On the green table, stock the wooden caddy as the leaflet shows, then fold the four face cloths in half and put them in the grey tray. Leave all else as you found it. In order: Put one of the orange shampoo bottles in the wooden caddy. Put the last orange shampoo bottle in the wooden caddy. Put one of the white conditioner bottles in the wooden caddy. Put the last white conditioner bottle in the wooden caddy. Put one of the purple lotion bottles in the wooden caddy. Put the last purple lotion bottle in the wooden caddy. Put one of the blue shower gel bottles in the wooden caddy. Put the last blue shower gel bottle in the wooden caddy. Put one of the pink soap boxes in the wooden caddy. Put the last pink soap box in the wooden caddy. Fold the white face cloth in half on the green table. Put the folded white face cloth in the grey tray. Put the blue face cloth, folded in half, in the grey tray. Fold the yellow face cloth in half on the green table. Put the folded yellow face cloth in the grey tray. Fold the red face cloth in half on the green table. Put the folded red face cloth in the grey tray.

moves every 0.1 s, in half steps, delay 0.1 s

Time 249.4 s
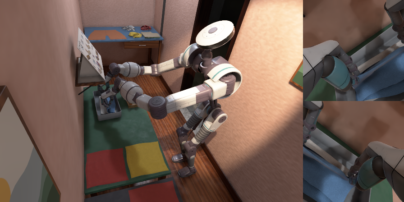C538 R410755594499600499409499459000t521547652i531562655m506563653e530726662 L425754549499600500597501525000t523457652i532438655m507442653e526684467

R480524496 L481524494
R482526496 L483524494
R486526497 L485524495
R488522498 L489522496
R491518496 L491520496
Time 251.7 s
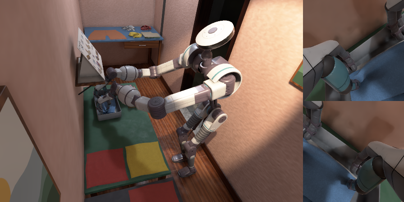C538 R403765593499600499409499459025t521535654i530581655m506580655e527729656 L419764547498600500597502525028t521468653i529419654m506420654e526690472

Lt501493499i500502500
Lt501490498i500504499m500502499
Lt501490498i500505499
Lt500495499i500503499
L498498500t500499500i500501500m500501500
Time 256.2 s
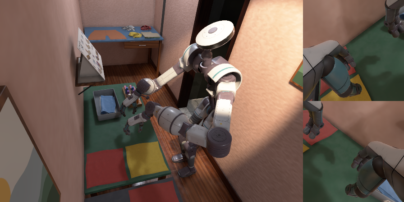C538 R477742512499600499407498464053t521521654i530595655m506595655e529745620 L490742465499600500598501519053t521479653i530405654m506405654e597671391

R550510414 L548510414e593486474
R551508412e499502426 L548510414e592482478
R551508412e475476442 L548510414
R550506414500500500500e450450455 L548508414
R550510416e446444454 L548510416
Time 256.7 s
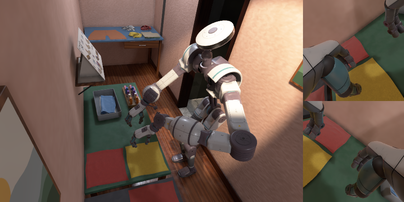C538 R491744488498600499407498464053t521521654i530595655m506595655e528745601 L503745442498600500598501520053t521479653i530405654m506405654e622667385

R545512419e471464443 L545512419
R542508425e497488434 L542510425
R540506435e511500437 L538508434
R534504444e513502446 L532506445
R525504456e511500455 L523504456
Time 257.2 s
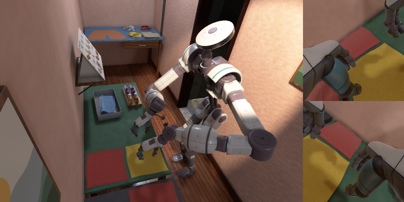C538 R502747468499600499407499464053t521521654i530595655m506595655e522738586 L515747421498600500598501520053t521479653i530405654m506405654e643663384

R519504467500500500500e509500467 L519504467
R513504478 L513502478
R507500485 L507502487
L503502495
R500500500
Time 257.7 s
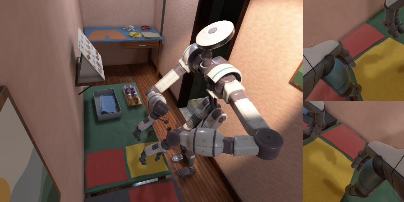C538 R507748461499600499407499464053t521521654i530595655m506595655e524738577 L519748414498600500598501520053t521479653i530405654m506405654e650662384

hold
hold
R500506500 L500506500
R500514500 L500514500
R502530500 L500528498
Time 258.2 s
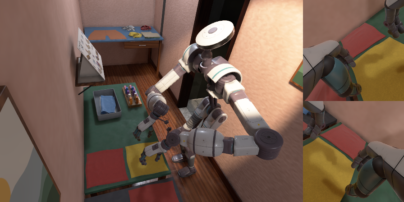C538 R507748461499600499407499464053t521521654i530595655m506595655e524738578 L519749415499600500598501520053t521479653i530405654m506405654e650662384

R502540500 L500540498
R502550498 L502550498
R502552498e511514515 L502554500
R502548498e509512514 L502550500
R502542500e510512512 L502542500
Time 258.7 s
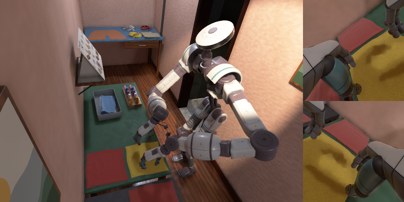C538 R507760461499600500407499464053t521521654i530595655m506595655e527742580 L519761414499600500598501520053t521479653i530405654m506405654e648664384

R502536500e510512510 L502532500
R500526500e507508507 L500524500
R500516500 L500516500
R500510500 L500512500
R500506500 L500508498
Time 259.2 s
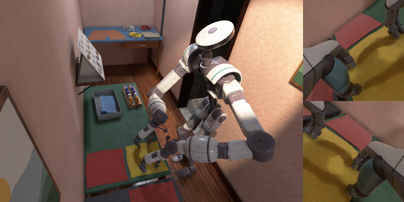C538 R507768460499600499407499464053t521521654i530595655m506595655e529744582 L519768414499600500598501520053t521479653i530405654m506405654e645667384

R500506500
R500508500 L502506500
R500510500 L500508500
R500510500 L500510500
R500510500 L500508500
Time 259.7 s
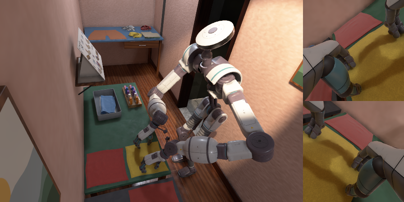C538 R507770460499600499407499464053t521521654i530595655m506595655e530745583 L519770414499600500598501520054t521479653i530405654m506405654e645667384

L500508500
R500506500t500500499
L500508500t501500500
R500506500
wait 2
Rt500501500i500498500m500498500 Lt501498500i500501500m500501500
Rt500504501i500495500m500495500 Lt501495500i500504500m500504500
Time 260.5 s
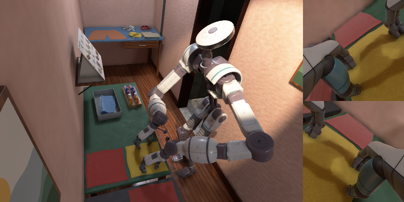C538 R507770460499600499407498464054t521521653i530595655m506596655e530745583 L519770414499600500598501520054t521479653i530405654m506405654e644668384

R500506500
Rt500505500i500495500m500495500 Li500505500m500505500
Rt500506500i500495500m500494500 Lt501500500i500505500m500505500
Ri500494500 Li500505500m500505500
Rt500501500i500494500m500494500 Li500505500m500505500
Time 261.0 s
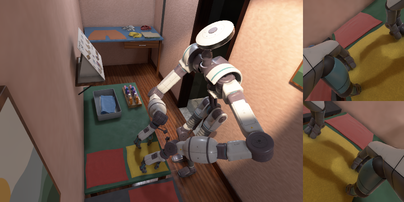C538 R507770460499600499407499464046t521523654i530589655m506589655e530745583 L519770414498600500598502520050t521480653i530409655m506409655e644668384

Ri500494500m500494500 Li500505500m500505500
Ri500493499m500494499 Li500506500m500506500
Ri500493499m500493499 Li500506500m500501500
Ri500493499m500494499 Li500507499m500500499
Ri500495500m500495500 Li500508499
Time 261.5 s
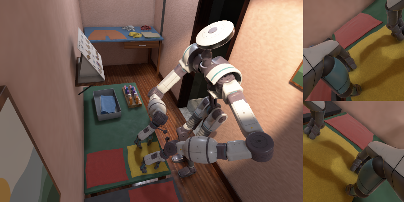C538 R507770460499600499407499464039t521522654i530582655m506582654e530745583 L519770414498600500598502520048t521481653i530413655m506410655e644668384

Ri500496500m500495500 Lt501493499i500506498m500503499
Ri500495500m500495500 Lt502482498i500512497m500507499
Ri500494500m500494500 Lt503472495i500517495m500510498
Ri500494500m500494500 Lt503470493i500517495m500510497
Ri500493499m500494499 Lt502476494i499514496m500510498
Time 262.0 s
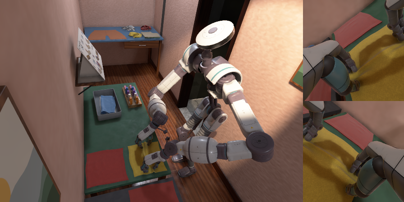C538 R507770460499600499407498464033t521522654i530575655m506575655e530745583 L519771414499600500598501520011t523457650i530430651m506420652e644668384

Ri500492499m500493499 Lt501487496i499510498m500508499
Ri500493499m500494499 Lt501489497i500510498m500506500
Ri500494500m500494500 Lt501486496i500512497m501506500
Ri500494500m500495500 Lt501485495i500513496m501506499
Ri500493500m500494500 Lt501483494i499515495m500506499
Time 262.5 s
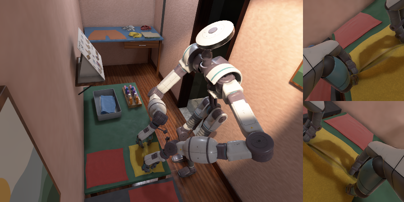C538 R507770460499600499407498464025t521522654i530568656m506568655e530745583 L519770414498600500598502520002t523454650i530433652m506430652e644668384

Ri500493498m500493499 Lt501482494i499516495m500505499
Rt501513499i500493498m500497499 Lt501481493m500505499
Rt502525496i499489496m501493497 Lt501479493i500517494m500505499
Rt503534492i499486494m501490495 Lt501478492i500517493m500505499
Rt503532490i499484492m501488494 Lt501477492i500518493
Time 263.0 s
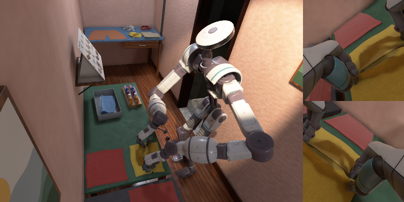C538 R507771460499600499407498464003t522535653i529556653m506562654e530745583 L519770414498600500598502520001t523456651i529435653m506435652e644668384

Lt501476492m500505499
Rt503528491m501494498 Lt501476491i499519492m500505498
Lt501475490i497519492
Rt503528491 Lt500474490i496520492m501504498
Rm500495497
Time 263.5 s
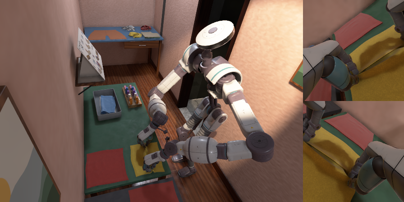C538 R508771461499600499407499464000t522538652i529558653m507556653e530745583 L519770414498600500598502520000t522455652i527435654m506438651e644667384

Li502521492m500504499
Lt503473490m500505499
Lt503472490i499521491m500505498
hold
Lt502472489i496521491m500505498
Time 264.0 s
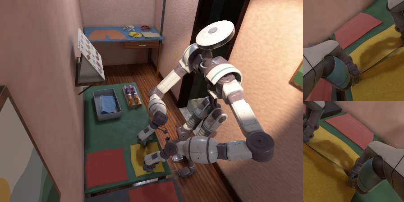C538 R508771460499600499407499464000t522539652i529558653m507556653e530745583 L519770414498600500598502520000t522455652i531436655m506439652e644667384

R498502500 L500508500t503472489i499522490
R498496500 L500502500i498522490m501506498
R498490502 L500496500t503471489
R498484502 L500488500i498522490m501506497
R498478500 L500482500
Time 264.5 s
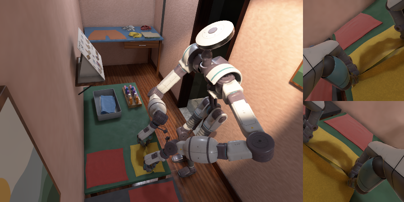C538 R507769461499600499407499464000t522539652i529558653m507556653e530745583 L519769414499600500598501520000t521454653i531437655m506440653e645667384

R500474500 L500476500
R500474500e491488494 L500474500m500505498
R500474500e489488494 L502474500
R500472500e491490492 L500476500
R500478500e493494493 L500478500t506478491
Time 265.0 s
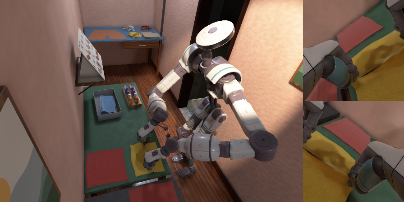C538 R507761461499600499407498464000t522539652i529558653m507556653e528742581 L519762414498600500598502520000t519448651i531441654m506440652e647665384

R500480500e495492493 L500480500
R500488500e497494495 L500486500i498514492m501505497
R500490498 L500490500
hold
R500498500 Lt504485494i498510495m500504499
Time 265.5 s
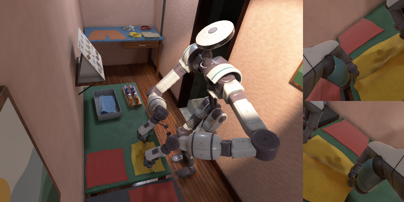C538 R507758460499600499407499464000t522539652i529558653m507556653e527741580 L519758414499600500598501520000t519447651i531440654m506439653e648664384

Lt503493497i498506497m499501500
Lt502500499i499501499m499499500
Lt501506501i500498501m499497502
Li500498501
Lt501506501i501496501m499495501
